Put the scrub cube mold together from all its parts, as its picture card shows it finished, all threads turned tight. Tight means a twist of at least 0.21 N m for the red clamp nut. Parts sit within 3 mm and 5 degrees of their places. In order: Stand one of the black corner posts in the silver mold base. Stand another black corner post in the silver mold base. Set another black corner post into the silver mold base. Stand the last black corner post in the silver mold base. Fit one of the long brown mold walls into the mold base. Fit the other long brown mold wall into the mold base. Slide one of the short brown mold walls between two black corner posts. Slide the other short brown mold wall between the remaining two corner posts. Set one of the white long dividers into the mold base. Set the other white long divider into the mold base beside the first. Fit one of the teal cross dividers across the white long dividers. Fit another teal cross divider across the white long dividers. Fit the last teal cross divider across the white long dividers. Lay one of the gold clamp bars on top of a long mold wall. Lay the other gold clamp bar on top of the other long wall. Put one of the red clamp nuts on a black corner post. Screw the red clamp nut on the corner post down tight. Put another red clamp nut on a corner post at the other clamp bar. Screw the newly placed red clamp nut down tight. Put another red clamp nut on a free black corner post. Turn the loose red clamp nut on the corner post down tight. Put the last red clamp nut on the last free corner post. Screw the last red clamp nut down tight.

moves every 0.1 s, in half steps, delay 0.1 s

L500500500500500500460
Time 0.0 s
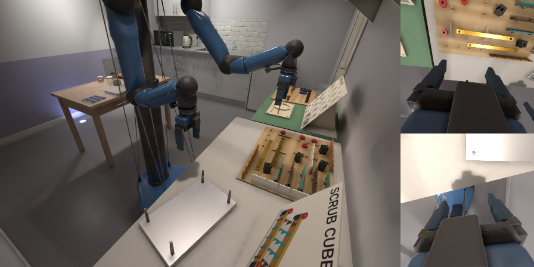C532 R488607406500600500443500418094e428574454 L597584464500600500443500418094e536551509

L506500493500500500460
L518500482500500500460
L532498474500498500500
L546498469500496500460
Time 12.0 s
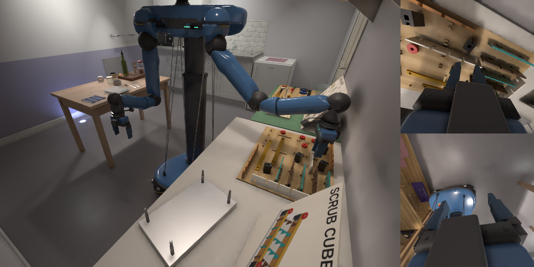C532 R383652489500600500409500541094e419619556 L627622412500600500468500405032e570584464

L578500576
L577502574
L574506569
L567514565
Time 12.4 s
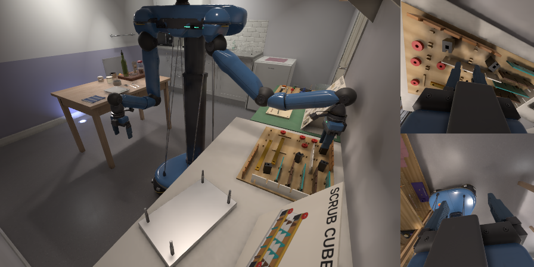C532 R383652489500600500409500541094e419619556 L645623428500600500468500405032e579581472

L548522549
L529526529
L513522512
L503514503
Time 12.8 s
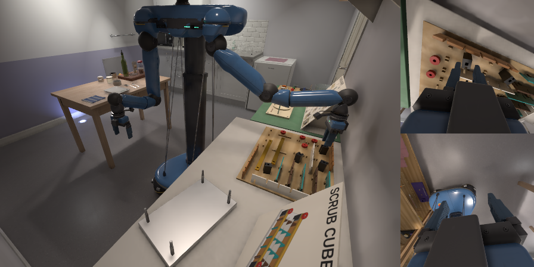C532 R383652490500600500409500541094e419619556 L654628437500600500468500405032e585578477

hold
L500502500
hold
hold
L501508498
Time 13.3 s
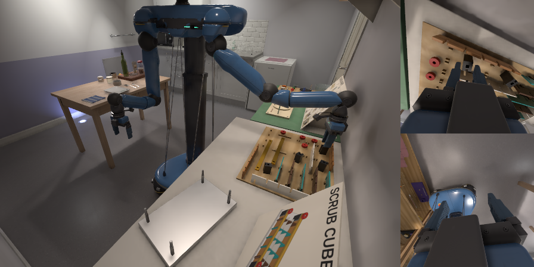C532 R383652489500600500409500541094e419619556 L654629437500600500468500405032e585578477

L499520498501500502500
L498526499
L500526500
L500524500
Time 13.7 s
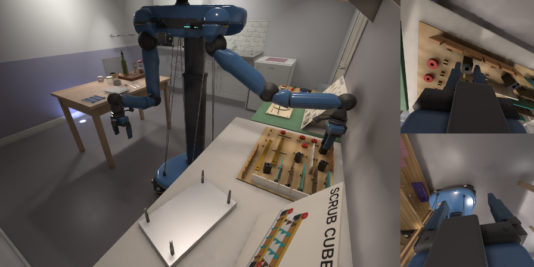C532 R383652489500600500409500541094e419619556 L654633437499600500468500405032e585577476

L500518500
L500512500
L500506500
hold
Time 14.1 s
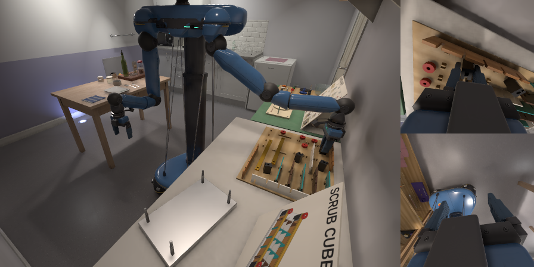C532 R383652489500600500409500541094e419619556 L654637437499600500468500405032e585577476

hold
L500498500500500500468
hold
hold
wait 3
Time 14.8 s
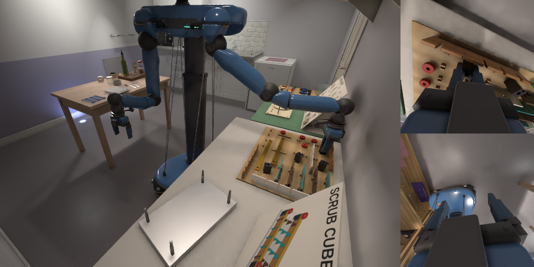C532 R383652489500600500409500541094e419619556 L654638437499600500468500405024e586577476

hold
hold
L500484500
L498466499
L491458493
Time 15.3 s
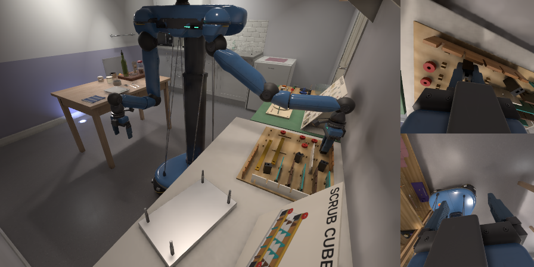C532 R383652489500600500409500541094e419619556 L654635437499600500468500405023e585577476

L482458482500498500500
L466462465500492500500
L450470448500486500500
L443482438500484500500
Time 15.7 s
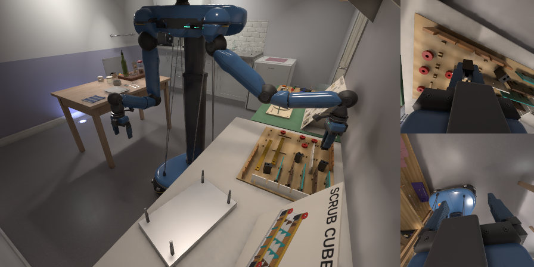C532 R383652490500600500409500541094e419619556 L649626431500600500472500404023e583578475

L444490441500484500500
L457494454500486500500
L468498468499490502500
L468500468499490502500
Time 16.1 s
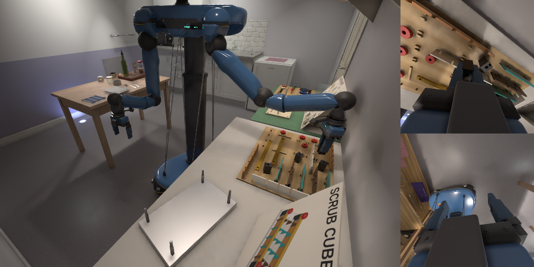C532 R383652489500600500409500541094e419619556 L638624420500600500483500401023e577581469

L460500459500488500500
L444498447500484500500
L431498437500480500500
L421496434500478500500
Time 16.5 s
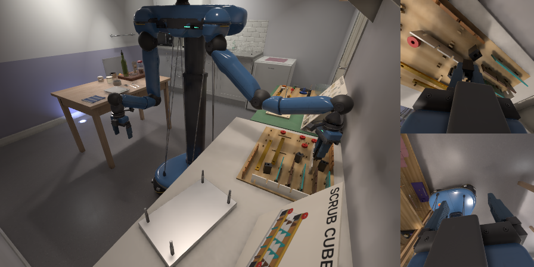C532 R383652489500600500409500541094e419619556 L628624410500600500494500400023e572582465

L416496437500478500500
L416496439500478500500
L414496442500478500500
L412494444499478502500
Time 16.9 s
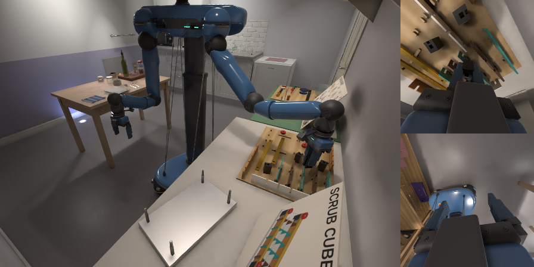C532 R383652489500600500409500541094e419619556 L609624395500600501511501401023e563584458

L410492445499478502500
L408492449500478500500
L408492451498478499500
L407492453498478499500
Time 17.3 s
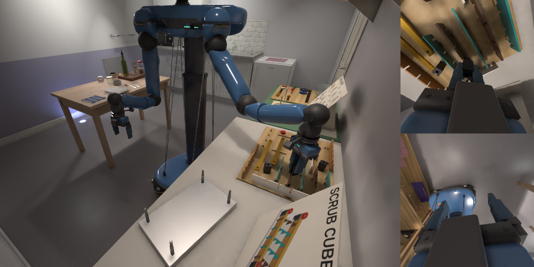C532 R383652489500600500409500541094e419619556 L591623385500600501526501403023e554584452

L406492457500478500500
L404490458499478502500
L403490460499478502500
L403490462500478500500
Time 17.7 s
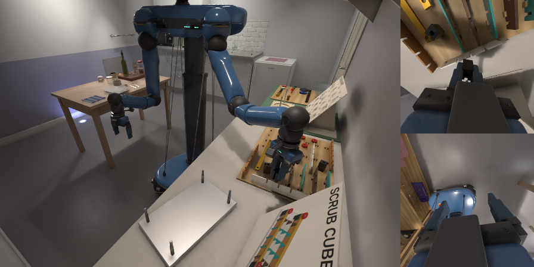C532 R383652489500600500409500541094e419619556 L568621374500600500544500410023e544584447

L402490464500478500500
L402490464500478500500
L404488466499478502500
L405488469499478502500
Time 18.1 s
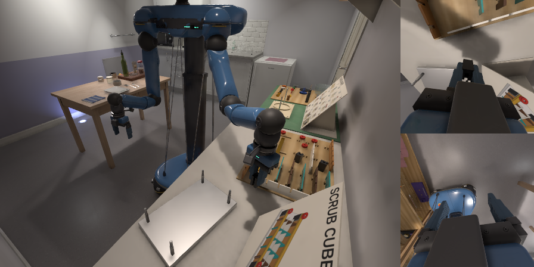C532 R383652489500600500409500541094e419619556 L546619366500600500558500419023e533581442

L410490472500480500500
L429492480500486500500
L449494488
L471494492499498502500
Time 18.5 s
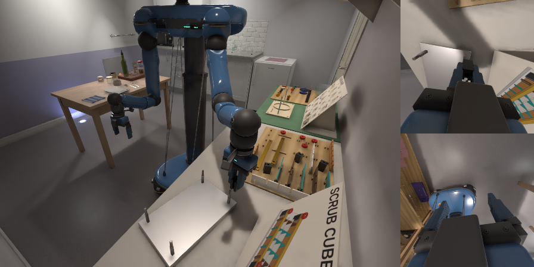C532 R383652489500600500409500541094e419619556 L529617361500600501568500427023e524577438

L487496496
hold
L498500499
hold
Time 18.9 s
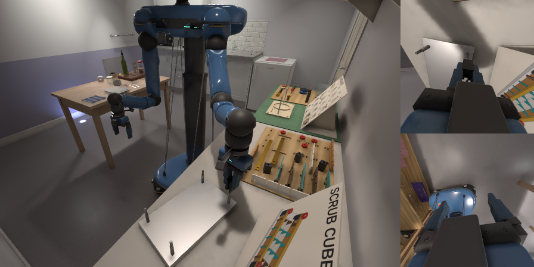C532 R383652489500600500409500541094e419619556 L525616360499600500569501427023e522576437

hold
hold
L501504502499500498500
L501508502
L501508502498500499500
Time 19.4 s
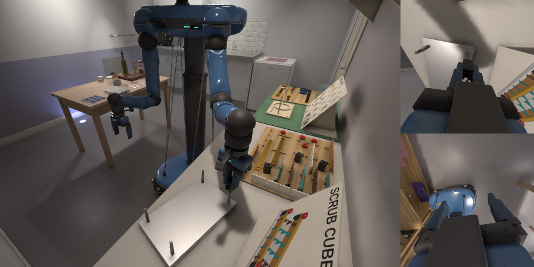C532 R383652489500600500409500541094e419619556 L525617360500600500569500427023e522577438

L500506500
L500506500
L499504502
L499504502
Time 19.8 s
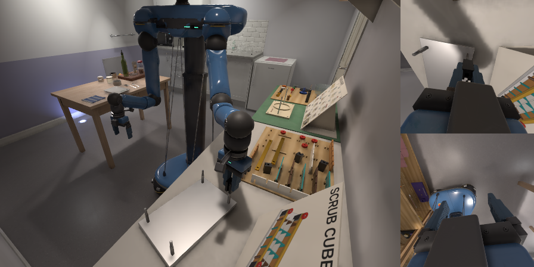C532 R383652489500600500409500541094e419619556 L525619360500600499569499427023e522578438

L500506500
L500508500
L500508500
L500510500
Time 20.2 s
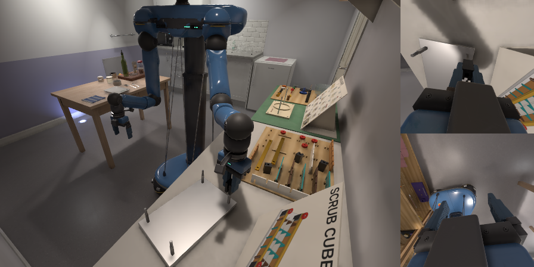C532 R383652489500600500409500541094e419619556 L525620360500600499569499427023e522578439

L500510500
L500510500
L500510500
L500510500
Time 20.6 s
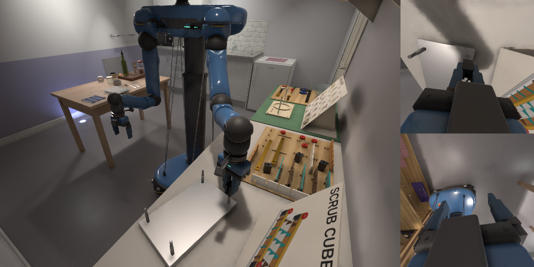C532 R383652489500600500409500541094e419619556 L525622360500600499569499427023e522579439

L500510500
L500510500
L500510500
L500508500
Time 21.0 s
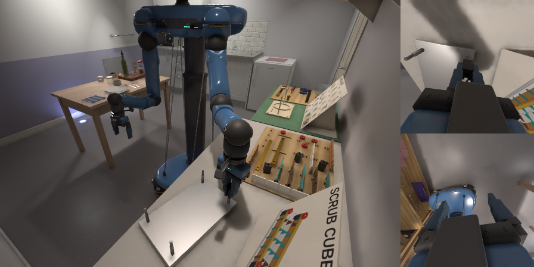C532 R383652489500600500409500541094e419619556 L525625360500600499569499427023e522579439

L500510500
L500510500
L500510500
L500510500
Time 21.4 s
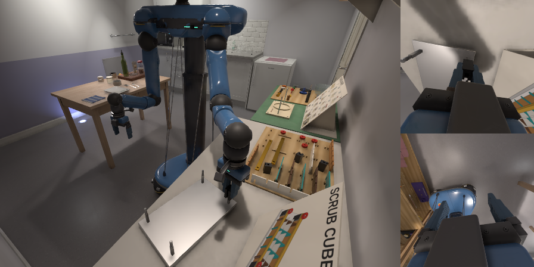C532 R383652489500600500409500541094e419619556 L525627360500600499569499427023e522580440

L500510500
L500510500
L500510500
L500510500
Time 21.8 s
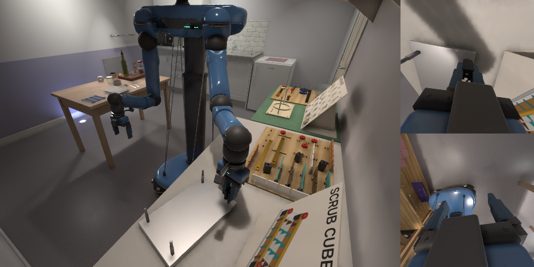C532 R383652489500600500409500541094e419619556 L525630360500600499569499427023e522580440

L500510500
L500510500
L500510500
L500510500
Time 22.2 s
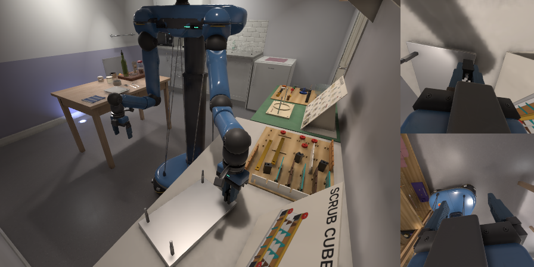C532 R383652489500600500409500541094e419619556 L525632360500600499569499427023e522580440

L500510500
L500510500
L500510500
L500508500
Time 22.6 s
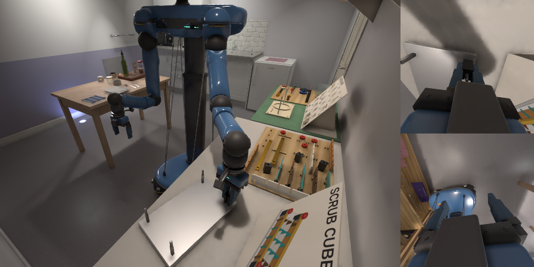C532 R383652489500600500409500541094e419619556 L525634360500600499569499427023e522580440

L500506500
L500504500
hold
hold
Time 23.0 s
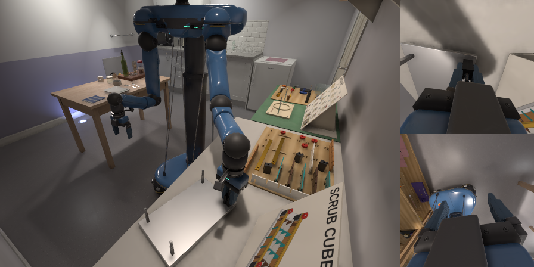C532 R383652490500600500409500541094e419619556 L525636360500600499569499427023e522581440

L500502500500500500510
L500502500500500500508
hold
hold
L500492500
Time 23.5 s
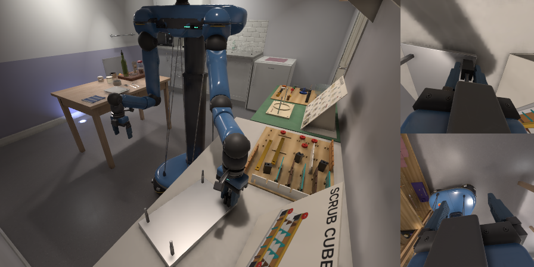C532 R383652489500600500409500541094e419619556 L525636360500600499569499427033e522581440

L499474502
L500456500
L500446500
L503448503
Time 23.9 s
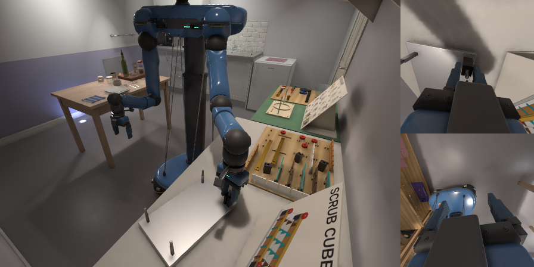C532 R383652489500600500409500541094e419619556 L525631360500600499569499427031e522580440

L511464505
L528482512
L552492521
L574496531
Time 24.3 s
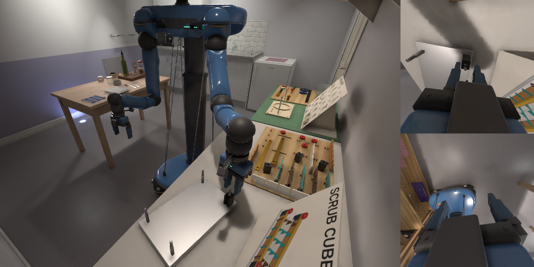C532 R383652489500600500409500541094e419619556 L528623361500600499569499427031e523580440

L590498540
L598500542
L598500542
L598500542
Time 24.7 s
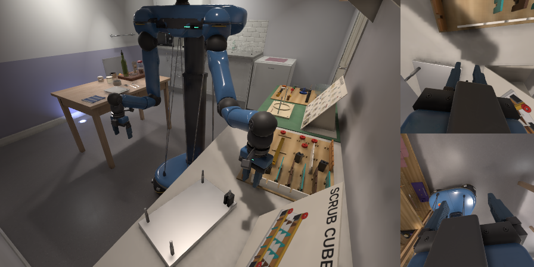C532 R383652489500600500409500541094e419619556 L547622369500600499569499427031e532586445

L598498542
L598498542
L598500542
L598500542
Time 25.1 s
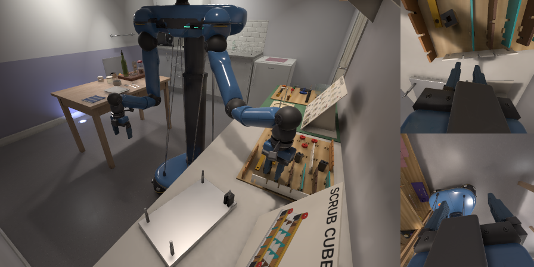C532 R383652489500600500409500541094e419619556 L569622378500600499569499427031e543588450

L598498542
L598498542
L598500542
L600500543
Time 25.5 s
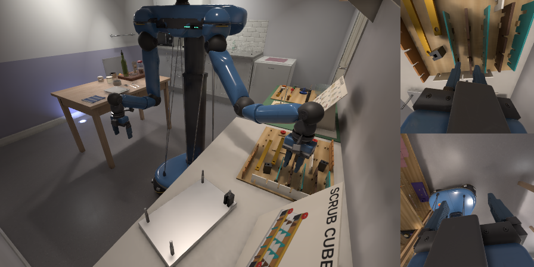C532 R383652489500600500409500541094e419619556 L591622388500600499569500427031e553587455

L599498540502500499500
L599498540
L598500542500500500500
L594504541
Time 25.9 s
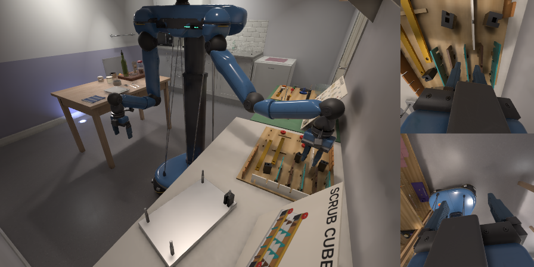C532 R383652489500600500409500541094e419619556 L613622397500600500569500427031e564582457

L589510538
L574518531
L550526522
L526526511
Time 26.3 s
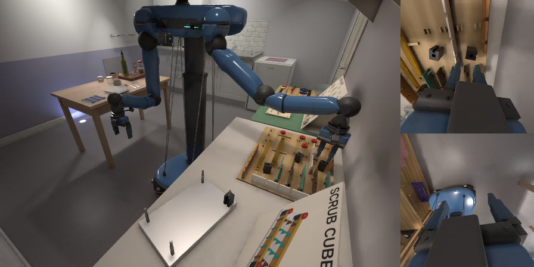C532 R383652489500600500409500541094e419619556 L632625405499600500569501427031e575574460

L510518503
L502510501
hold
hold
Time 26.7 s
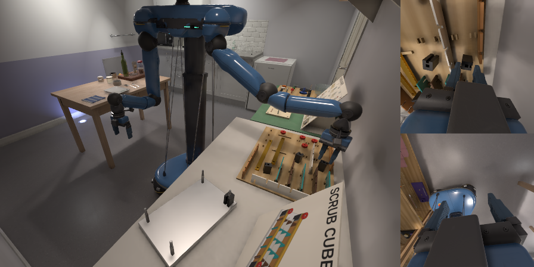C532 R383652489500600500409500541094e419619556 L636629406500600500569500427031e577573461

hold
hold
L498510499
L498522501
L499526502
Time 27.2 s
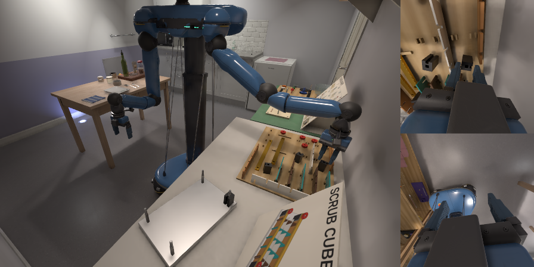C532 R383652489500600500409500541094e419619556 L636630406500600500569500427031e577573461

L500524500
L500514500
L500506500
hold
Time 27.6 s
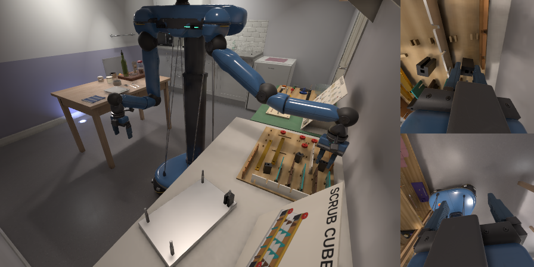C532 R383652489500600500409500541094e419619556 L635635407500600500569500427031e577573461

hold
L500498500500498500469
hold
hold
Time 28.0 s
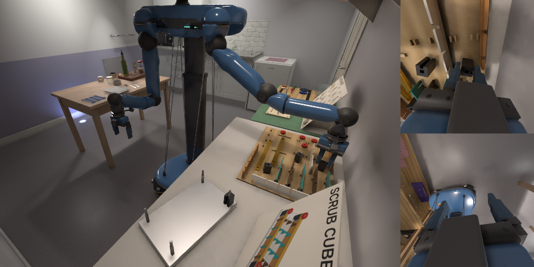C532 R383652489500600500409500541094e419619556 L635635407500600500569500428031e577573461

hold
hold
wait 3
R500496500 L500496500
R500486500e500486500 L500486500e500488500
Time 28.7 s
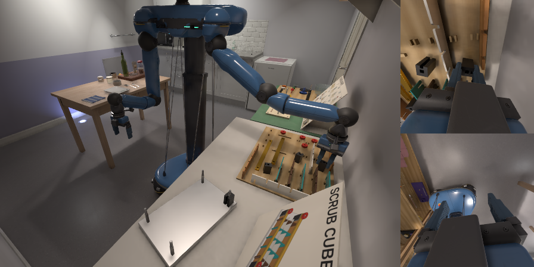C532 R383652489500600500409500541094e419619556 L635635407500600500569500428027e577573461

R500472500e500470500 L500470500e500470500
R500458500e500460500 L499456502e500460500
R499450502e499458498 L499448502e498460499
R499450502e499460498 L499450502e500460500
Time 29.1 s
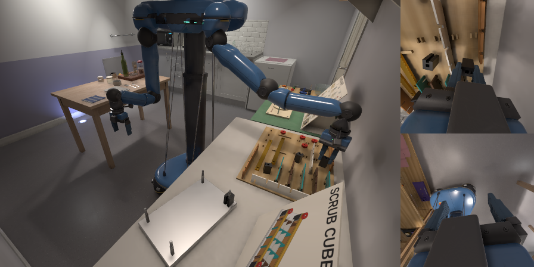C532 R383645489500600500409500541094e419614556 L635628407500600500569500428027e577568461

R500454500e500460500 L500456500e500460500
R500460500e500458500 L500460500e500458500
R500460500e500460500 L500460500e500458500
R500460500e500460500 L500458500e500460500
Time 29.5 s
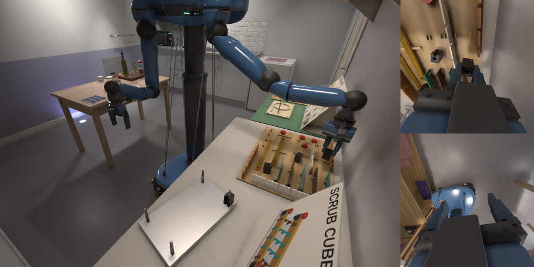C532 R383635489500600500409500541094e419604556 L635618407500600500569500428027e577559461

R500460500e500460500 L500460500e500460500
R499462502e500460500 L500462500e500460500
R499464502e501460502 L500464500e500460500
R500474500e503462505 L500472500e500462500
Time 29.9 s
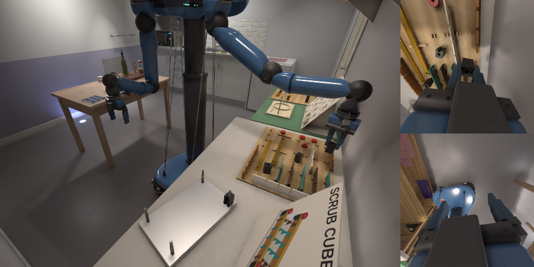C532 R383627489500600500409500541094e419595556 L635610407500600500569500428027e577549461

R500488500e501478502 Le500478500
hold
hold
hold
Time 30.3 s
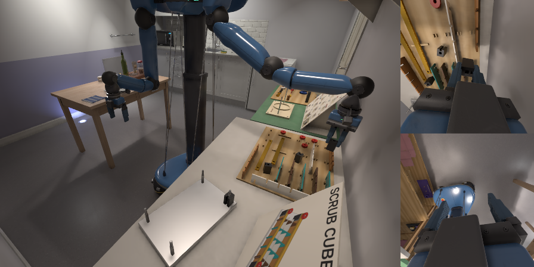C532 R383624490500600500409500541094e419590556 L635607407500600500569500428027e577544461

hold
L484498499500502500500
L464500496500506500500
L440504491500514500500
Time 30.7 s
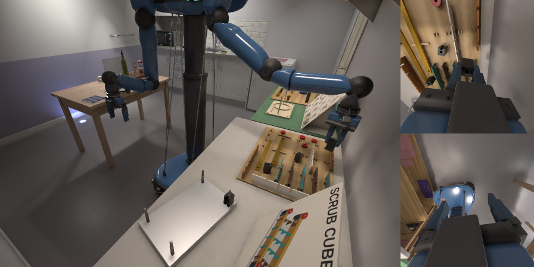C532 R383624489500600500409500541094e419591556 L633607406500600500568500427027e576546461

L419502485500524500500
L405504483500532500500
L399506484502536501500
L398506486502538501500
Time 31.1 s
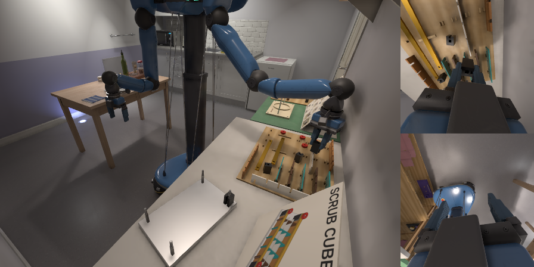C532 R383624489500600500409500541094e419591556 L615608403500600500553500415027e565559463

L399506484500538500500
L399506484499536502500
L399506484501536502500
L399504484500536500500
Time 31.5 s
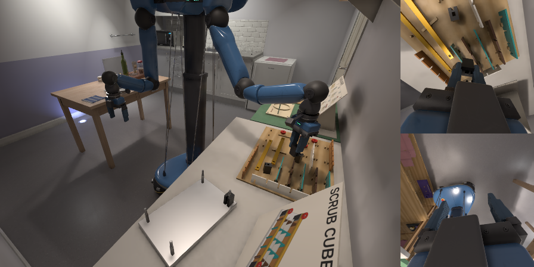C532 R383624489500600500409500541094e419591556 L592609400500600500526500404027e552569465

L397506483500536500500
L397506483499536502500
L399504484499536502500
L399504484500538500500
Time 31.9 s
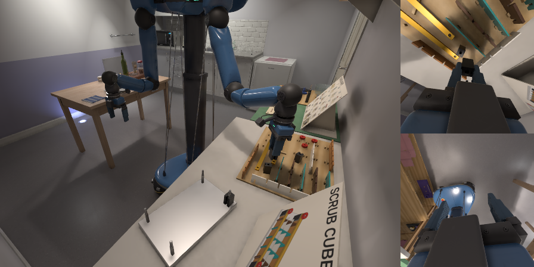C532 R383624489500600500409500541094e419591556 L569610396500600500498500400027e540574467

L399506484502538501500
L399506484499536502500
L399506484499536502500
L397506483500536500500
